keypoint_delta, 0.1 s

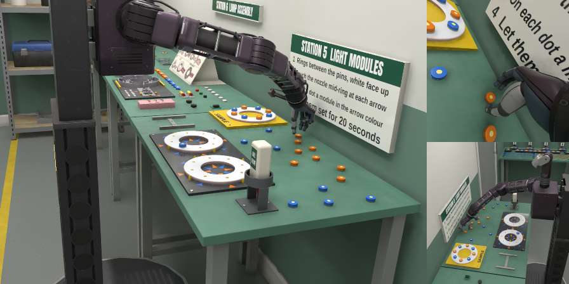R 313 491 1529, -1 100 0, 65 1 76, 42, tips 13 12 105, 20 67 106, 5 67 106, -8 34 56, -18 33 50. Base. Camera 1303, 1 34 94, 100 -4 0

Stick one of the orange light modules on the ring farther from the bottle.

R502506501499500497505499504t500500500i500500500m500500500r500500499l500500499 B500500500
